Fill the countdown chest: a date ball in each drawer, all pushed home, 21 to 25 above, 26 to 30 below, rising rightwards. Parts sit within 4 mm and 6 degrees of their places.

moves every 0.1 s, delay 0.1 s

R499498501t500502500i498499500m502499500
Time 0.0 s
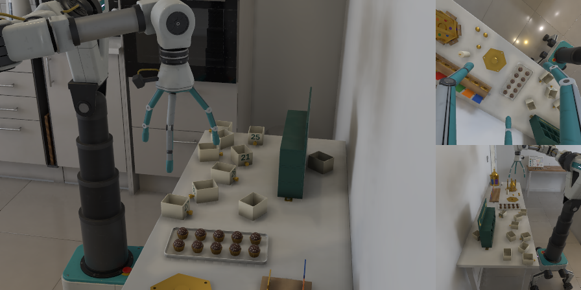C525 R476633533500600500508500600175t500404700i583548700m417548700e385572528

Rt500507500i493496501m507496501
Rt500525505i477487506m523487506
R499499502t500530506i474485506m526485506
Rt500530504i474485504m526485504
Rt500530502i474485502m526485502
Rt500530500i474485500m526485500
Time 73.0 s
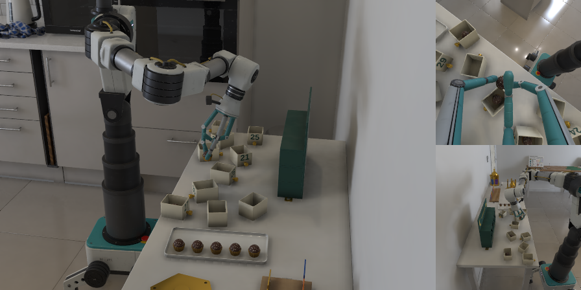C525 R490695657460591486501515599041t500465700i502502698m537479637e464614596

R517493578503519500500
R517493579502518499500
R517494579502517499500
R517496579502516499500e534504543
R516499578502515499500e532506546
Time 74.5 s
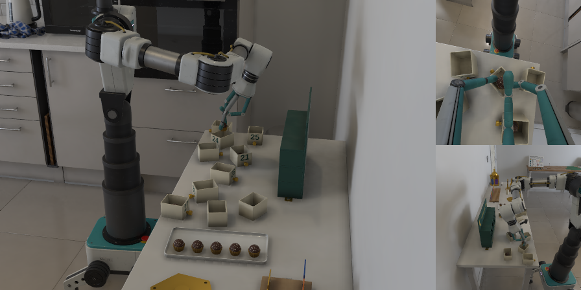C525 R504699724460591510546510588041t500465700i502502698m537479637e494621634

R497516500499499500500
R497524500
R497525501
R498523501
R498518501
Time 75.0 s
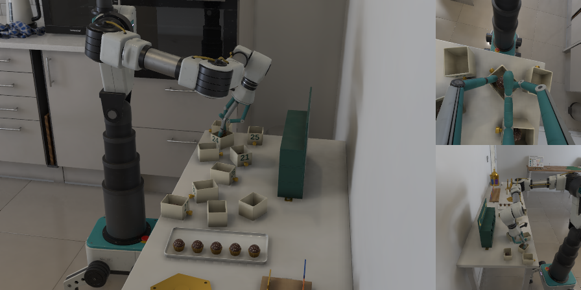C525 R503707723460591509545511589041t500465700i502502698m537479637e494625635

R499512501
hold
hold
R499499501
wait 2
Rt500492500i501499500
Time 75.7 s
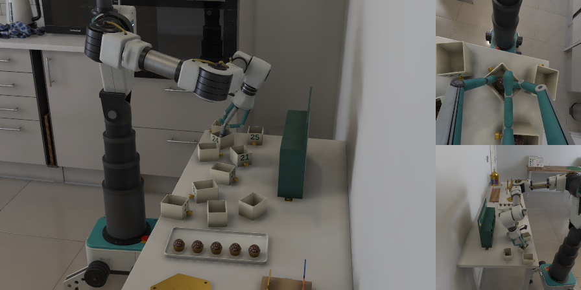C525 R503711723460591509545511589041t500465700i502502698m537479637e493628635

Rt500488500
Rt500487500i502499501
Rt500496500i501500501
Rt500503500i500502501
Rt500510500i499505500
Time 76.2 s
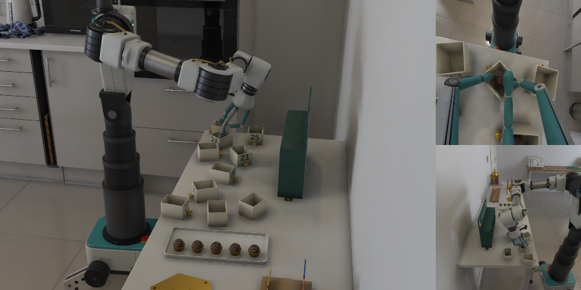C525 R503711723460591509545510589049t500454700i504499698m537479637e493628635

Rt500513500i498506500
Rt500505500i498505499
Rt500498500i499502499
Rt500495500i500498499
Rt500494500i502495500
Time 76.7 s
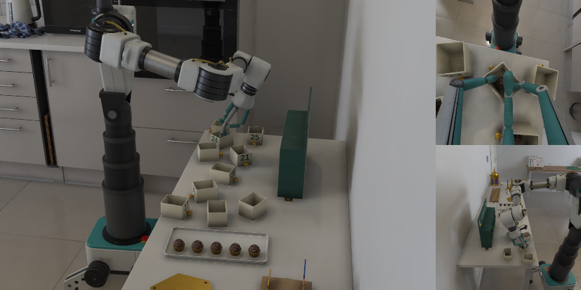C525 R503711723460591509545510589043t500463700i501505697m537479637e493628635

Rt500494500i503493501
Rt500497500i501498501
Rt500501500
Rt500503500i499503500
R499496501t500502500
R499489501t500499500
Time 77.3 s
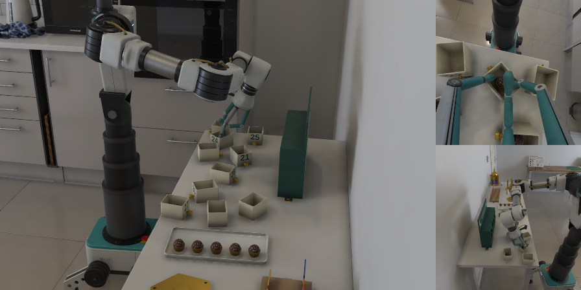C525 R503711723460591509545511589045t500459700i503501698m537479637e493628635

R499482501
R499477500
R498474491500499501500e498484490
R497471477
R495473457499498501500
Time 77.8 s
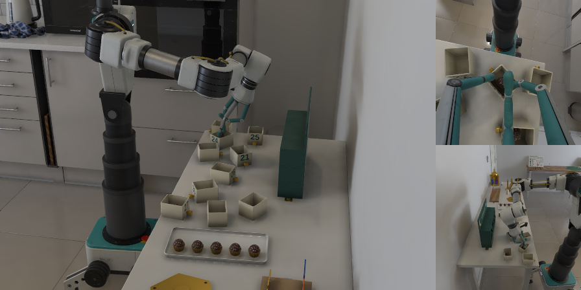C525 R503705723460591509545511589046t500458700i503502698m537479637e493624634

R492478439499497500500
R491485426499496500500
R490491419499495501500e460488444
R490495417498495501500
R490496416498495501500
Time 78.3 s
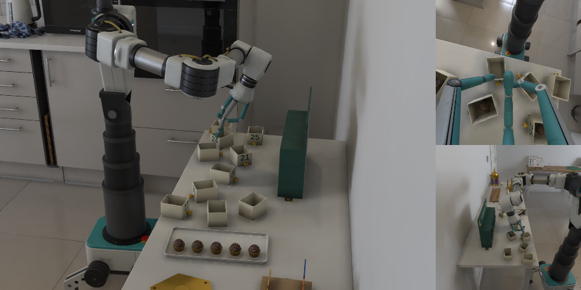C525 R501697698460591507541511591046t500458700i503502698m537479637e483618615

R489497417497495501500
R489498417497494501500
R489499417497494501500e456493466
R489499416497494501500e454491468
R490499416497494501500
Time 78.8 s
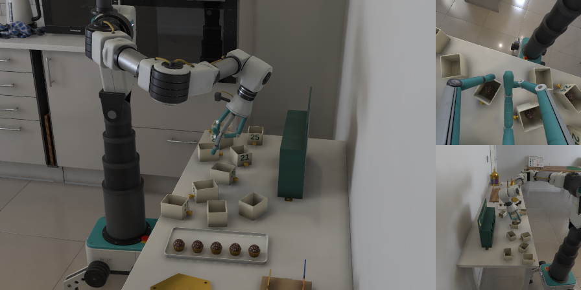C525 R497696662458591502534514593046t500458700i503502698m537479637e464615596

R490498417498494501500
R490498417497494501500
R490498417497494501500
R489499417497494500500
R489499416497494500500
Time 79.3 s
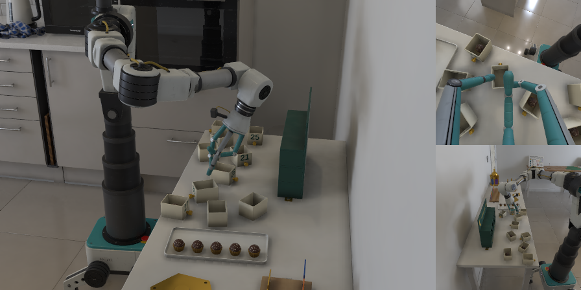C525 R494696626457590496526516595046t500458700i503502698m537479637e446613585

R489499416498494500500e468496489
R489499416498494501500e474497492
R490500417498494500500e476497493
R489502417497495500500e480499495
R490506420497496500500
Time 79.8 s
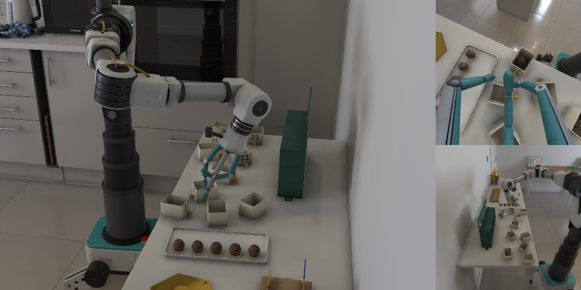C525 R491696590457590491518518597046t500458700i503502698m537479637e433612580

R490513425497496500500
R492519440
R494523460
R496520480
R498513493
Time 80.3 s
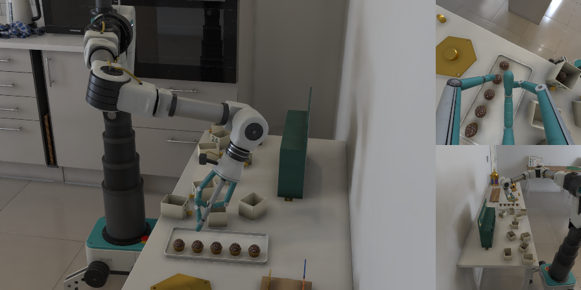C525 R488702561457590487514520597046t500458700i503502698m537479637e429613579

hold
hold
hold
R499498501
R499499501
R498504499
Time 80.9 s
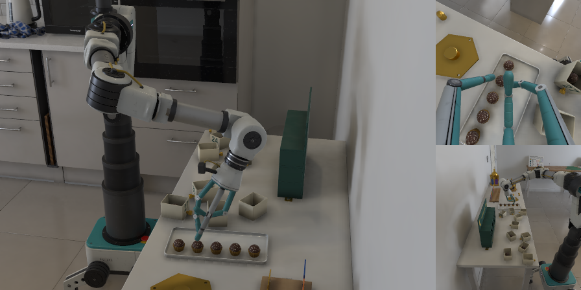C525 R488706559458590486513521597046t500458700i503502698m537479637e430614580

R497510497
R496514497
R497516498
R498515499
R499513500500500499500
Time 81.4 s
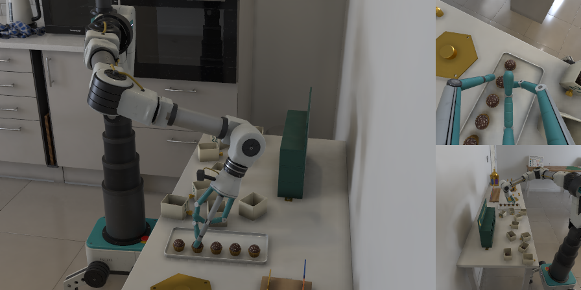C525 R487711557458590486513521597046t500458700i503502698m537479637e430615580

R499508501
hold
hold
hold
Rt500506500
hold
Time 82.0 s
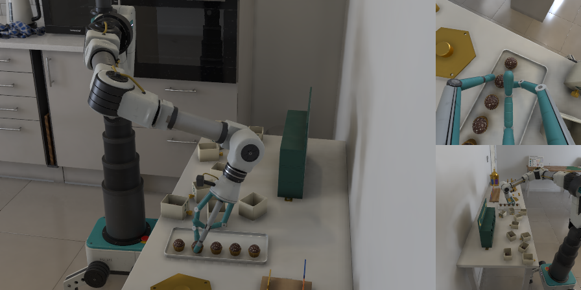C525 R487714557458590486513521597046t500458700i503502698m537479637e431616580

hold
Rt500506500i500499500
Rt500507499i499497499
Rt500508499i499496499
Ri498494499
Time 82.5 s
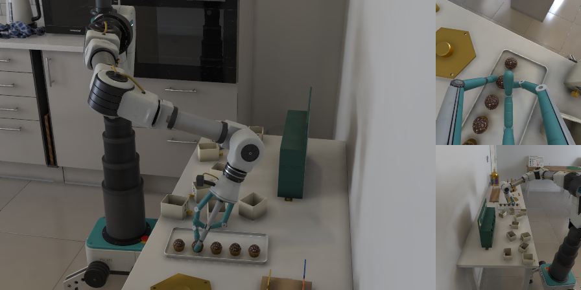C525 R487714557459590486513521597042t500465700i503504698m537479637e431616580

Rt500506499i498492498
Ri498491498
hold
R499499501
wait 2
R499493502
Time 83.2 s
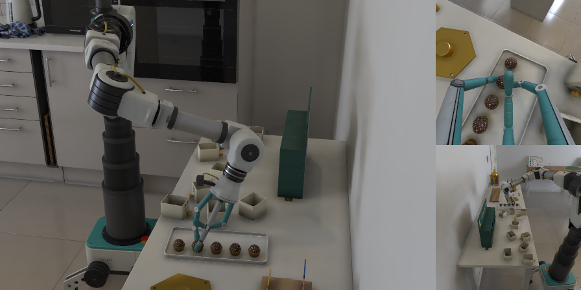C525 R487714557459590486513521597041t500465700i503502698m537479637e431616580

R499485504
R499476514500498500500
R499470528500496500500
R499471548501492500500
R499474564501489500500e493491498
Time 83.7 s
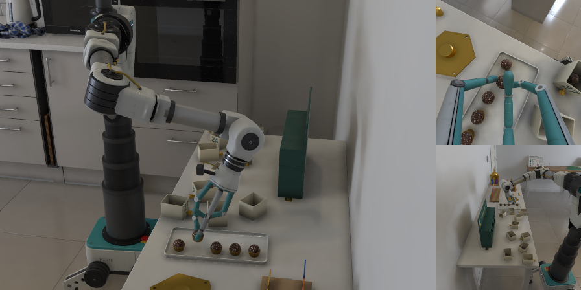C525 R487707562459590485511521597041t500465700i503502698m537479637e428615579

R499479576502486501500
R498483581502485501500
R498487582502484501500
R498489583502483501500
R498490583503482501500
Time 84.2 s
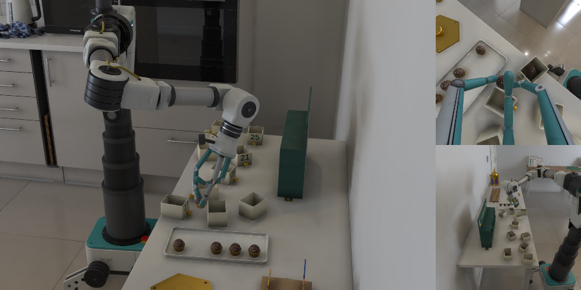C525 R487700593463590478490519598041t500465700i503502698m537479637e428612579

R498490583503481501500
R499490583503481501500e538501512
R498491583503480501500e544501516
R498491583502480501500e550502521
R498491583502480501500e555500526
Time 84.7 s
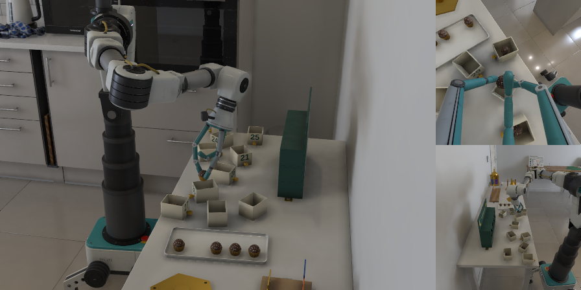C525 R486696627469591472463516591041t500465700i503502698m537479637e443613584

R498490583503481502500e561491534
R498490583503482502500e565479542
R498490583502482502500e565477547
R498491583502483501500e563481555
R498494583502484501500e560481563
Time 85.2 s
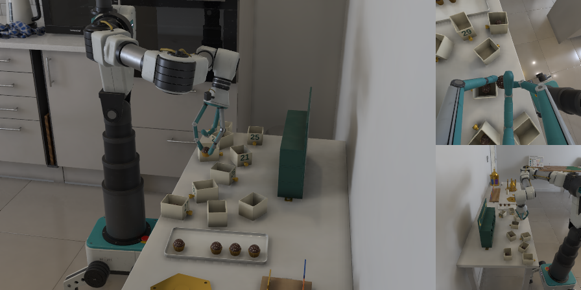C525 R486693661476591466439513578041t500465700i503502698m537479637e469609600

R498497581502486501500e554485566
R498503575501488501500
R498511564501491501500
R498518545
R498521526
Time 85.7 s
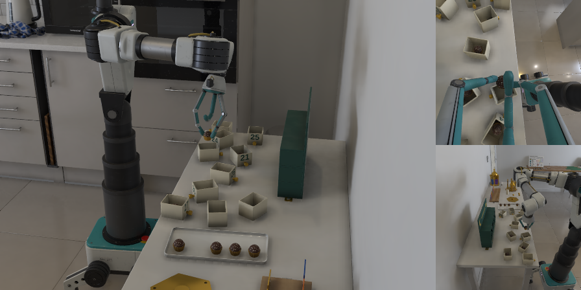C525 R486694692481591463425511566041t500465700i503502698m537479637e492605628

R499516512501499500500
R499509504
hold
hold
hold
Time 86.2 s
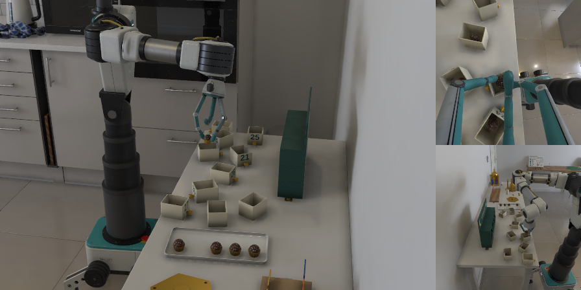C525 R485699696481591463424510565041t500465700i503502698m537479637e495609634

R499507501
R500516502
R500523502500501500500
R500525502
R499523501
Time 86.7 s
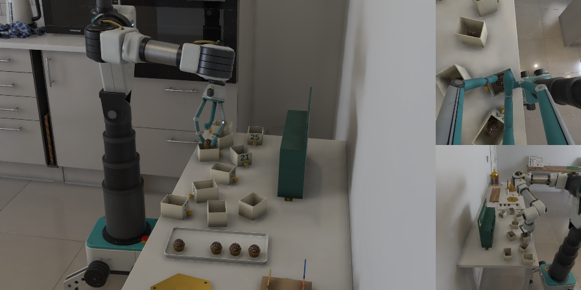C525 R486705696481591464425510565041t500465700i503502698m537479637e495612635

R499519501
R499512501
hold
hold
hold
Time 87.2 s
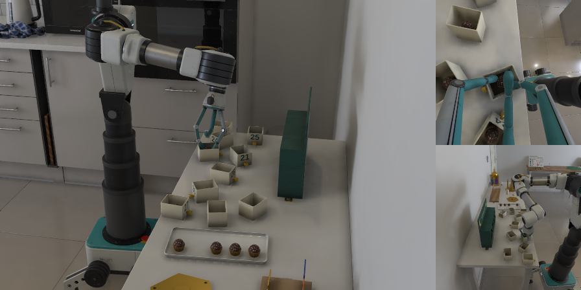C525 R486711696481591464425510565041t500465700i503502698m537479637e495617636

hold
Rt500492500i499499499
Rt500488500
Rt500487500i499498499
Rt500496500i500500499
Rt500503500i501503501
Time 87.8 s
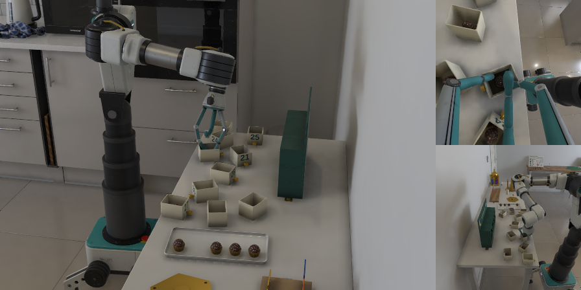C525 R486711696481591464425510565047t500454700i502499697m537479637e495617635

Rt500509500i502506502
Rt500513500i503508503
Rt500506500i503507503
Rt500498500i502504502
Rt500495500i500498500
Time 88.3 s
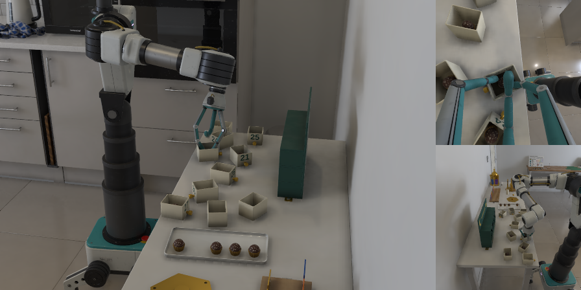C525 R486711696481591464425510565044t500466700i505507700m537479637e495617635

Rt500495500i497493497
Rt500494500i495489495
Ri497495497
Rt500500501i500501500
Rt500502500
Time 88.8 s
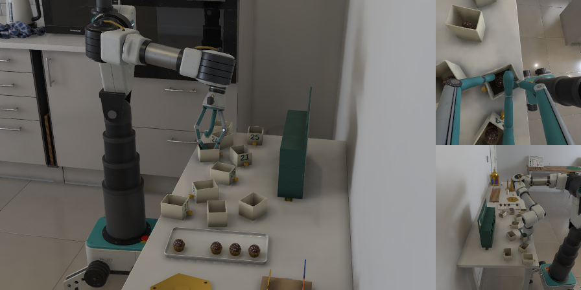C525 R486711696481591464425510565045t500458700i501498696m537479637e495617635

Ri502503502
Ri501502501
R499498501
R499494501t500499500
R500487501t500498500
R500481500
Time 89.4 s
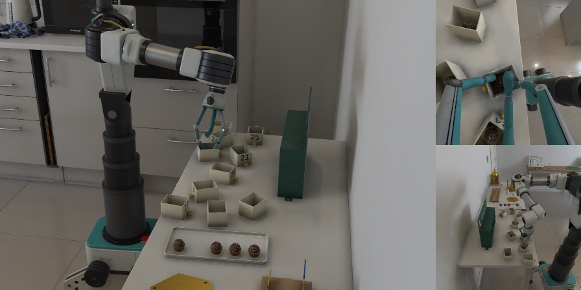C525 R486711696481591464425510565044t500460700i503502698m537479637e495617635

R499478499e499482495
R499475490e494481485
R499473479e488480474
R498476459e477482457
R498481441499499499500e466483443
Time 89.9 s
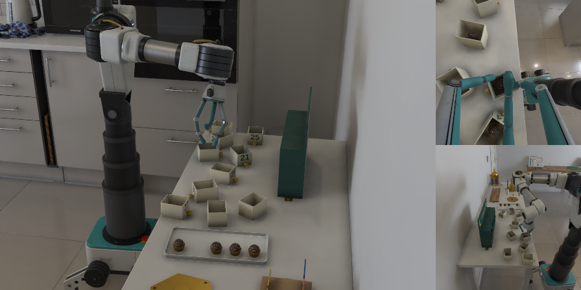C525 R486702693481591464425510565045t500458700i503502698m537479637e494610632

R497487428e455487435
R497492423499499499500e448490436
R496496422498499499500
R495499421498499499500
R495500421498499498500
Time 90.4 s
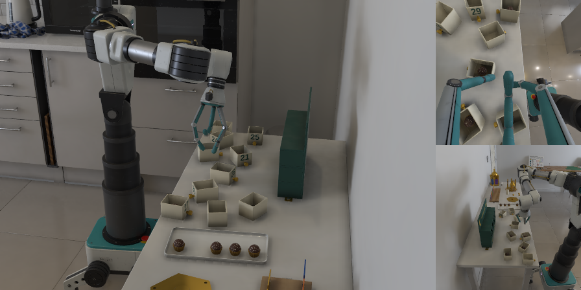C525 R486697665483591463425511565045t500458700i503502698m537479637e476605606

R494500421498499498500
R493501421498499498500
R492502422497499498500
R490503422497499498500
R488503422497498498500
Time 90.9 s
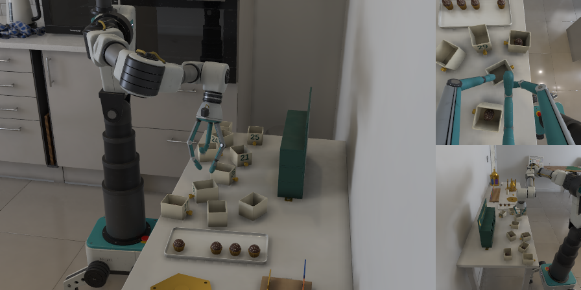C525 R485698631485591462424514564045t500458700i503502698m537479637e447607585

R486503421
R484504422498499498500
R482505422498499498500
R480505423498499498500
R478506423498499498500
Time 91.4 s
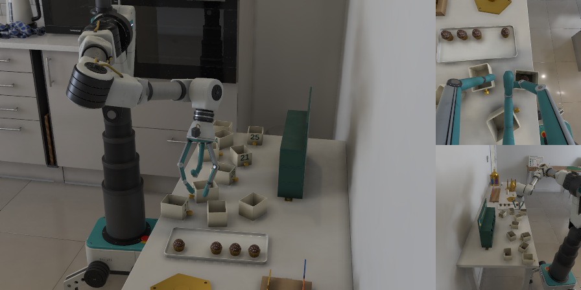C525 R480700598488591460423517562045t500458700i503502698m537479637e416610577

R476506424498499498500e440507504
R476507429498499498500e449507506
R477508437e458506507
R483509453498499499500e472503505
R488510470e485502503
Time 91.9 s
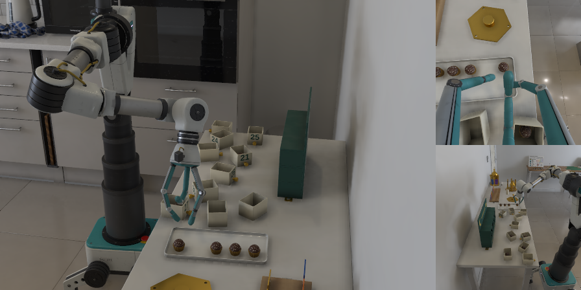C525 R472703566490590459423520561045t500458700i503502698m537479637e392613578

R494508485
hold
R499501499
hold
hold
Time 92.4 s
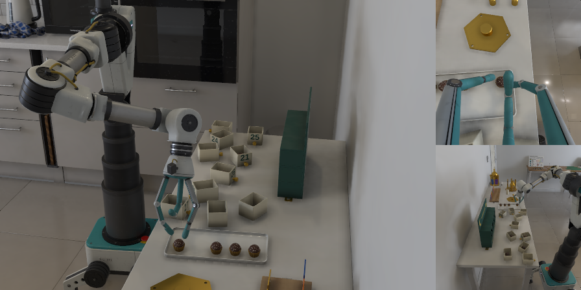C525 R469707558491590457423521560045t500458700i503502698m537479637e388613579

hold
R500504501
R501510500
R502514500
R502514500
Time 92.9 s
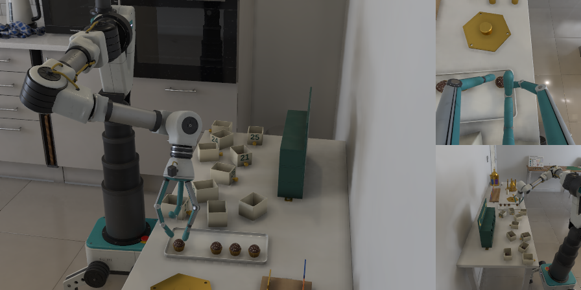C525 R469709558491590457423521560045t500458700i503502698m537479637e389613578

R501513501
R500511501
R499507501
R499503501
hold
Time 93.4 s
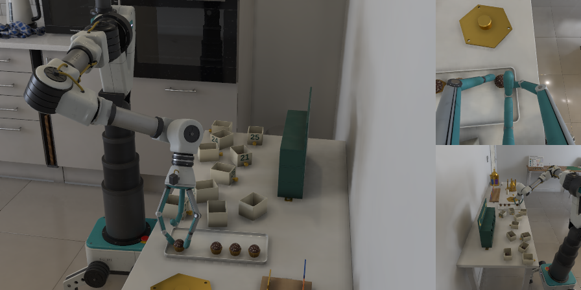C525 R470714558491590457423521560045t500458700i503502698m537479637e392613578

hold
hold
hold
Rt500506500
hold
Rt500505500
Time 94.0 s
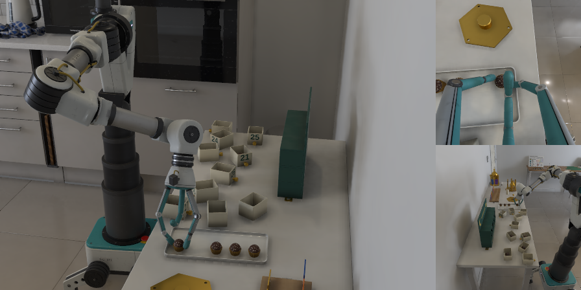C525 R470714558491590457423521560044t500461700i503502698m537479637e392613578

Rt500506500i500498500
Rt500508499i500497500
Rt500509499i499496500
Ri498494499
Ri497491498
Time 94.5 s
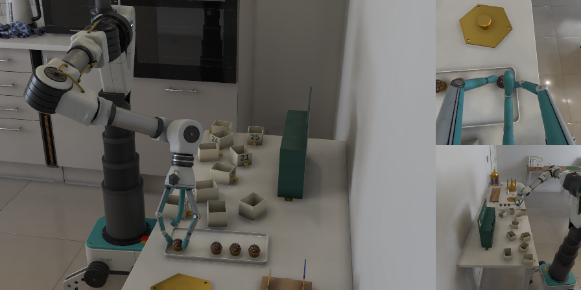C525 R470714558491590457423521560042t500465700i504504699m537479637e392613578

Ri496489496
hold
hold
R499492502
R500485505
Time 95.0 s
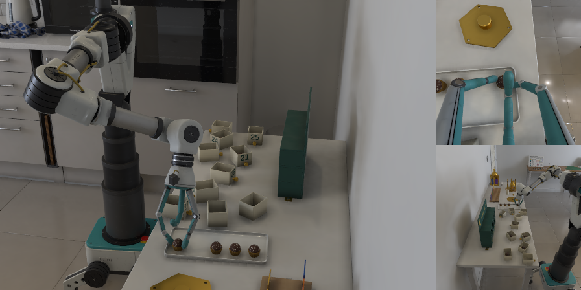C525 R470714558491590457423521560041t500465700i503502698m537479637e392613578

R503476517500504500500
R507471533500508500500
R512472553500515500500
R515476568501520501500
R517481577501524502500
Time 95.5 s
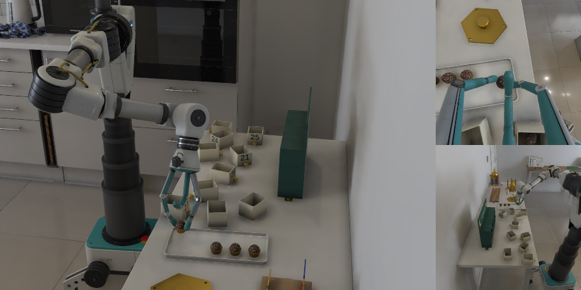C525 R472705570487590459430521568041t500465700i503502698m537479637e395612577

R518485580501527502500
R518488581501529502500e571490503
R517490581501531501500e571487508
R517490581502533501500
R517491580502534501500
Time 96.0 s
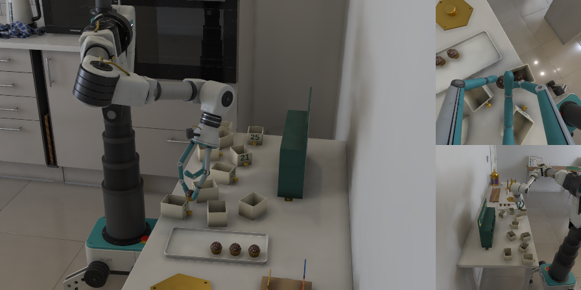C525 R478700603471590469462519590041t500465700i503502698m537479637e422609578

R517491579502535501500
R517492579502536501500e550492517
R516492579502536500500e546493519
R515492578502537500500e539495518
R515492578502537500500e534497517
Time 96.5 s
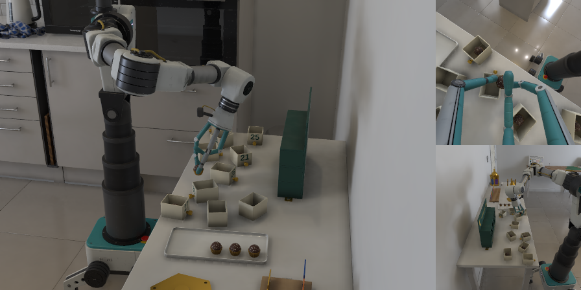C525 R484697637459591489510517598041t500465700i502502698m537479637e447605586

R515492578503537499500e530497517
R515492578503536499500e527497516
R515491578502536499500e526498517
R514491578502536499500e524499516
R514492579502535499500e524500517
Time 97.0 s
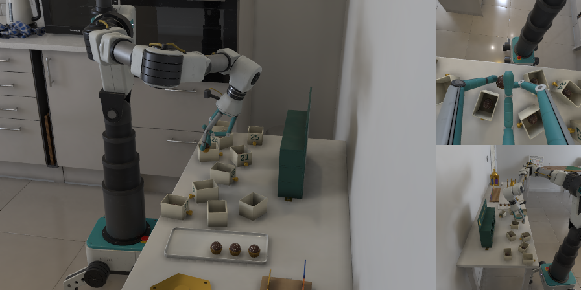C525 R490694671460591512558514581041t500465700i502502698m537479637e462603594

R513493579502534499500e525498519
R514492580502533499500
R513493581502532499500
R513493582502531498500
R513495583502529498500e533499536
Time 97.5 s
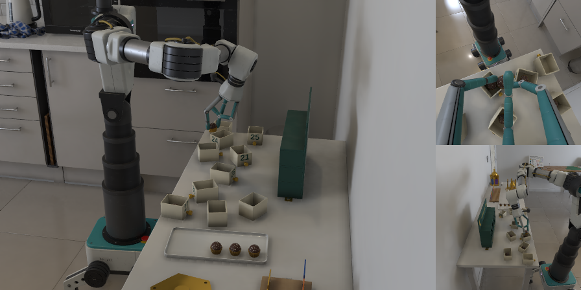C525 R497692706472591530588512545041t500465700i502502698m537479637e474602604

R513498582501526498500e536499543
R512504579501522499500e536502548
R511511571501517499500e532508546
R508518552501511499500e523513536
R504522532e514516523
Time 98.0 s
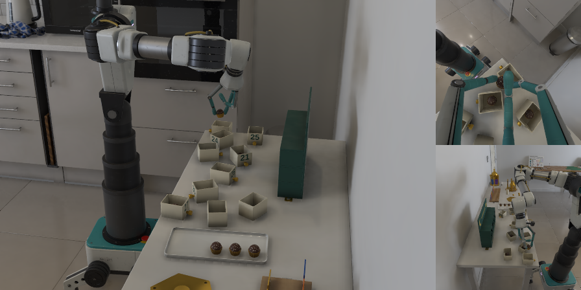C525 R503693738484591538598511514041t500465700i502502698m537479637e489602624

R502516515
R500509505
hold
hold
hold
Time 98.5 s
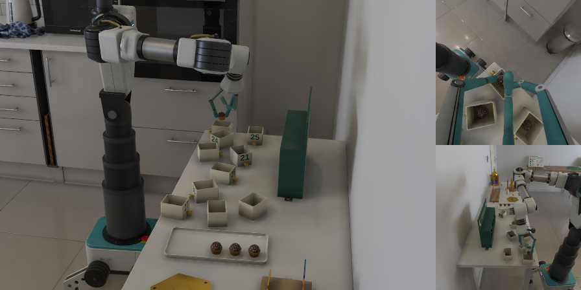C525 R504699744486591539599510511041t500465700i502502698m537479637e493606630

R500508500
R500517500
R500525500
R500527500
R499525500
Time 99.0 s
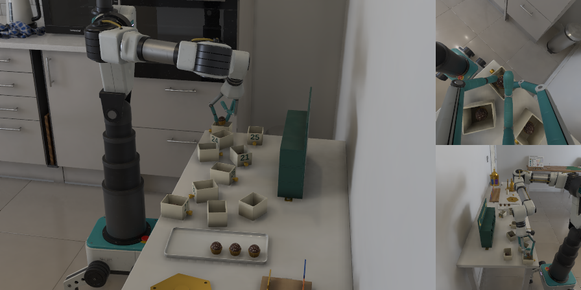C525 R504704744486591539599510511041t500465700i502502698m537479637e493609630

R499520501
R499513501
hold
hold
hold
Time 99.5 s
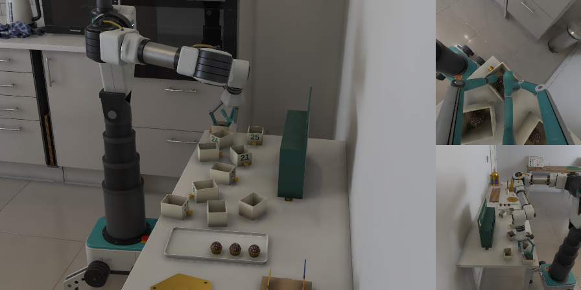C525 R504711743486591539599510511041t500465700i502502698m537479637e493615631

hold
Rt500488500i501499500
Rt500482499
Rt500480499
Rt500495500
Rt500504501i500506502
